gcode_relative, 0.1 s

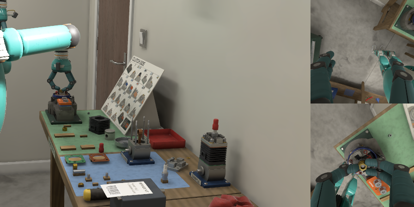R 464 107 109, 2 0 -100, 64 -77 1, 12, tips 0 -15 129, 12 14 131, -12 14 130. L 308 407 303, 0 0 -100, 0 -100 0, 126, tips 0 75 145, 12 -74 147, -12 -74 147. Base. Camera -516 -1712 544, 63 75 -22, 77 -63 6

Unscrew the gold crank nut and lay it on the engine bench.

T1 G91 G1 X0.0 Y0.0 Z0.0 A-0.1 B0.0 C-1.5 S6.9
T1 M100 (thumb) 0.0 -1.5 0.0
T1 M100 (index) 0.0 -1.7 0.0
